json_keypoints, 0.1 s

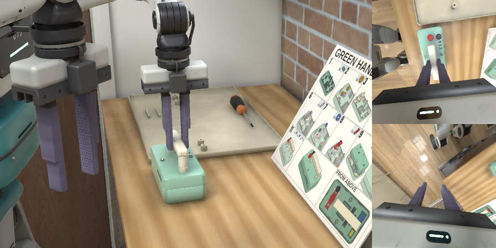R 322 -330 236, 0 0 -100, 52 85 0, 49. L 427 80 106, 0 0 -100, 96 27 0, 21. Base. Camera 529 -1031 574, -7 93 -36, 100 6 -3
{"right": {"points": [322.6, -329.7, 356.0, 304.5, -359.6, 236.1, 340.4, -300.9, 235.8]}, "left": {"points": [426.3, 79.9, 226.5, 446.3, 85.6, 106.6, 407.0, 74.6, 106.4]}, "base": [0.0, 0.0, 0.000]}

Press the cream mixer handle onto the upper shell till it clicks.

{"right": {"points": [322.7, -329.6, 356.0, 304.7, -359.5, 236.2, 340.5, -300.7, 235.9]}, "left": {"points": [426.7, 81.0, 222.5, 436.8, 83.8, 102.5, 417.3, 78.3, 102.5]}}
